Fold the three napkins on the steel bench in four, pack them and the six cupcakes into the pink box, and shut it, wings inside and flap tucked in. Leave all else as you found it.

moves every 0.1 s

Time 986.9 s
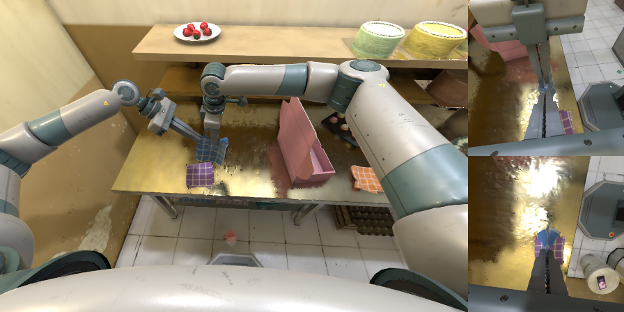C555 R483631359492600501494501400003e572557339 L468626359568573498498500400002e363583300 E503554

R504499499499495496500 L502501499500500499500
L502500499
hold
hold
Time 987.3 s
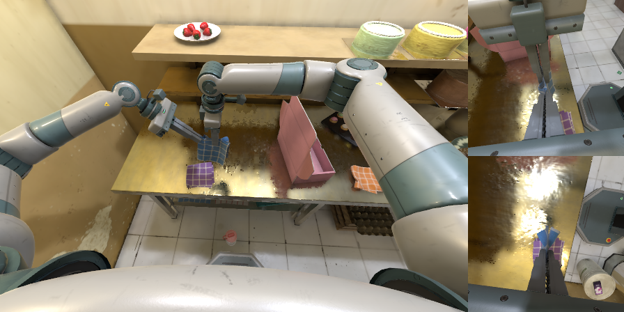C555 R483631359495600500497500400003e570557340 L469626359568573498498500400002e363583300 E503554

hold
hold
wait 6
L501499499501500500510
L501499499501500500509
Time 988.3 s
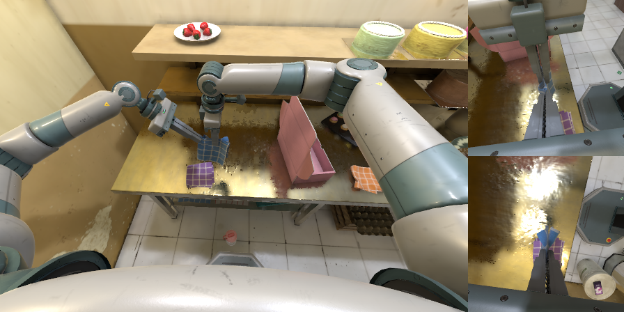C555 R483631359495600500497500400003e570557340 L469626359568573498498500400002e363583300 E503554

L500499498
hold
hold
L501498499
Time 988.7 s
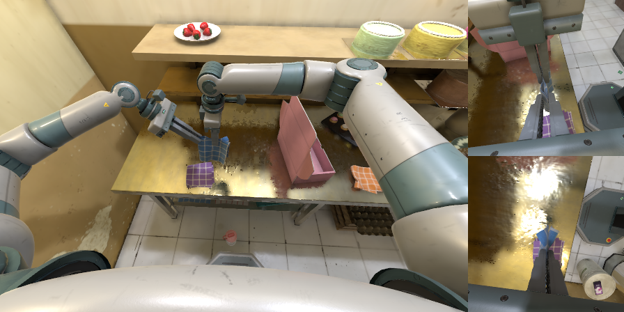C555 R483631359495600500497500400003e570557340 L468626359568573499498501400011e362583299 E503554

hold
hold
hold
hold
hold
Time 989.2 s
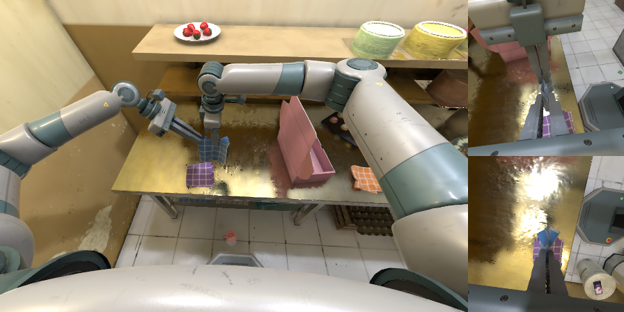C555 R483631359495600500497500400003e570557340 L468626359568573499498501400011e362583299 E503554

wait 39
L501499499500500500511
hold
hold
hold
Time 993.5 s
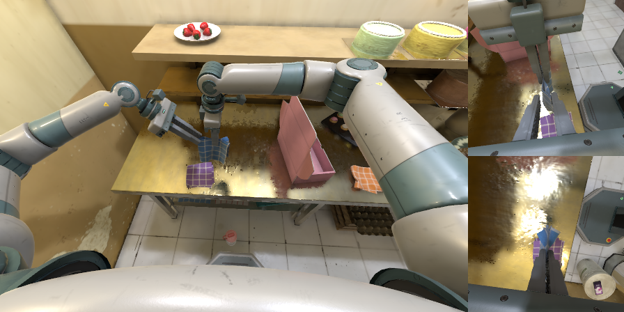C555 R483631359495600500497500400003e570557340 L468626359569573499498500400022e362583299 E503554

L499498499500500501504
L496495499
R502499498 L491491499500500500504
R504500495 L485487500
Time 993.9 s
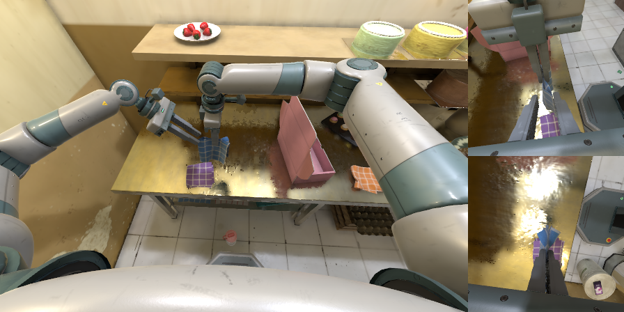C555 R483631359495600500497500400003e570557339 L467625359568573499498500400030e362583299 E503554

R509502491 L479485500500500500504
R514504484 L476485501
R520506479 L474489501
R524508474 L473496502500499500500
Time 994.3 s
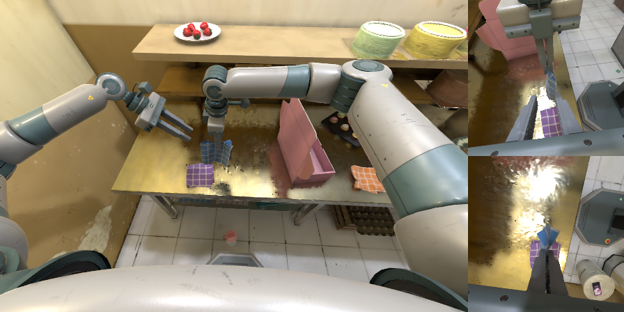C555 R487633355494600501497500400003e575558339 L459621360568573499498500400034e358579296 E503554

R526508472e526503496 L472503503500497501500
R526508472 L470510504500495501500
R524507475 L471513504500493501500
R520506479 L474514503500493501500
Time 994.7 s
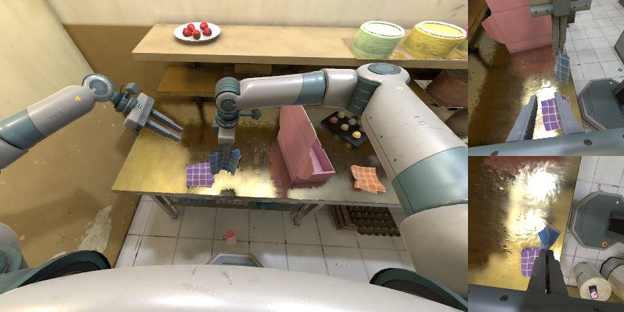C555 R495636346494600501497501400003e583559338 L449623361568574502502500400034e354578290 E503554

R515505483 L481511503500494501500
L489506501
hold
R502499498
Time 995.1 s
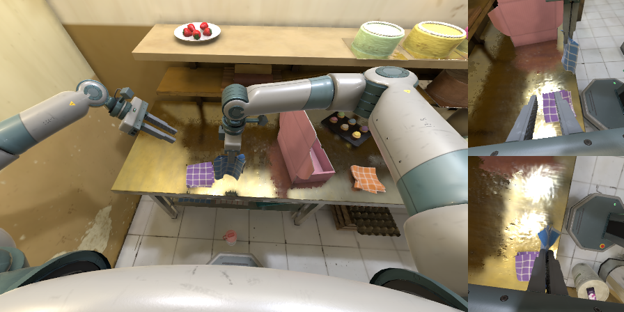C555 R499637342494600501497501400003e587560337 L444626362567574505508500400034e352578287 E503554

hold
L501499499
hold
R501499499
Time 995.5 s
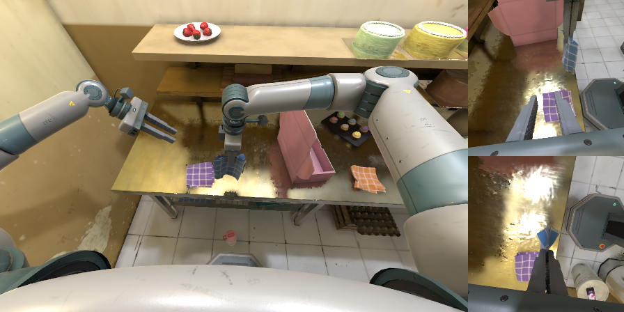C555 R499637342495600500497500400003e587560337 L444626362567574505508500400034e352578287 E503554

hold
hold
hold
hold
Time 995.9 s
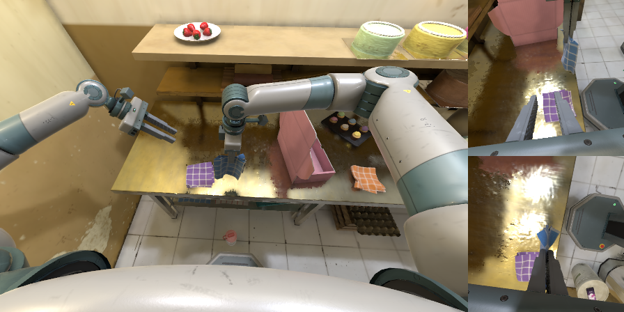C555 R499637342495600500497500400003e587560337 L444626362567574505508500400034e352578287 E503554

hold
hold
hold
hold
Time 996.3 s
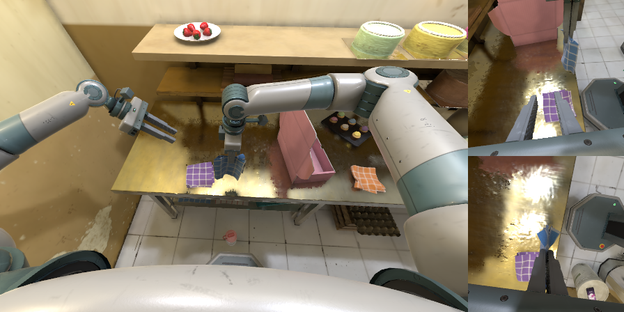C555 R499637342495600500497500400003e587560337 L444626362567574505508500400034e352578287 E503554

hold
R507504488500499502500 L501501499
R514508476500499504500 L501504499
R524514462500498506500 L501507499500500501500
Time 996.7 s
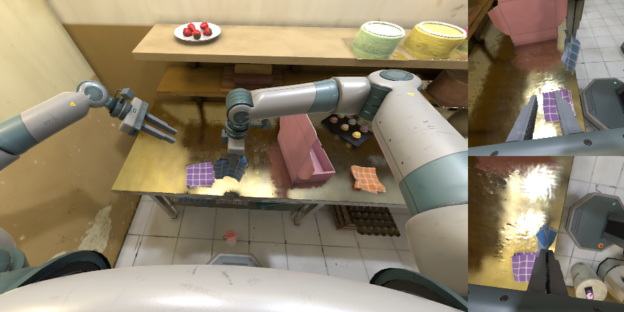C555 R502639338492600500498500400003e590561336 L444627362567574505508500400034e353578287 E503554

R529517454500498507500 L501508499
R533520450500498507500 L501509499500499501500
R535521450500498507500 L500511499
R535520456 L500512500
